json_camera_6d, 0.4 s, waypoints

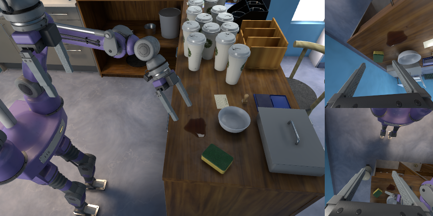R -248 -70 501, 5 68 73, 12 -73 67, 80. L 69 7 717, 49 83 27, 59 -54 60, 80. Camera 689, -4 -68 -74
{"right": {"position": [-0.248, -0.070, 0.501], "rotation": [-0.992, -0.055, 0.113, 0.117, -0.734, 0.669], "gripper": 0.080}, "left": {"position": [0.069, 0.007, 0.717], "rotation": [-0.645, 0.132, 0.753, 0.588, -0.543, 0.599], "gripper": 0.080}}

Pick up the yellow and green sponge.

{"right": {"position": [-0.248, -0.070, 0.501], "rotation": [-0.992, -0.056, 0.112, 0.117, -0.734, 0.669], "gripper": 0.080}, "left": {"position": [0.136, 0.086, 0.717], "rotation": [-0.425, 0.223, 0.877, 0.682, -0.558, 0.472], "gripper": 0.080}}
